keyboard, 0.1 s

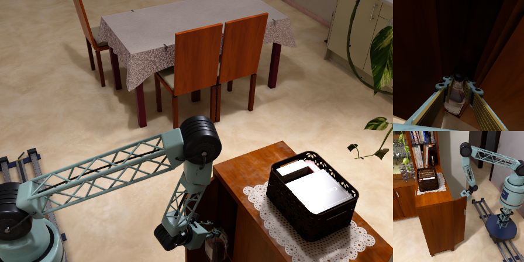R 85 1517 1169, 57 61 56, 70 0 -72, 29. Camera 2344, 0 63 77, 100 0 0

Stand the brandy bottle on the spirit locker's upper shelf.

> d11 f3 w13 x29
